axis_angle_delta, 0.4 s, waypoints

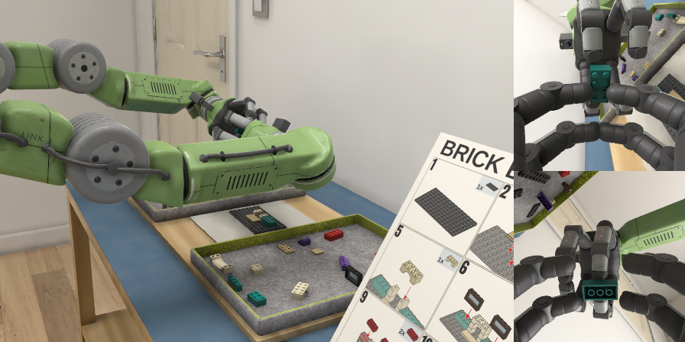R 555 74 154, 3 99 -12, -82 9 57, 35, tips 18 -26 130, 18 26 131, -18 25 131, -18 -25 131. L 580 79 154, 3 -99 -12, -57 9 -82, 10, tips 18 13 131, 18 -13 131, -18 -5 130, -18 7 129. Base. Camera 113 -865 425, 43 85 -31, 89 -45 1

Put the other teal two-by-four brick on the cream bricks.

right position: 0.0 -3.0 0.0; gripper: 3.4; thumb: 0.0 0.0 0.0; index: 0.0 -0.1 0.0; middle: 0.0 0.1 0.0; ring: 0.0 0.0 0.0
left gripper: 0.0; thumb: 0.0 -0.6 -0.4; index: 0.0 1.0 -0.5; middle: 0.0 0.7 -0.4; ring: 0.0 -0.6 -0.4
base: 0.0 0.0 0.0
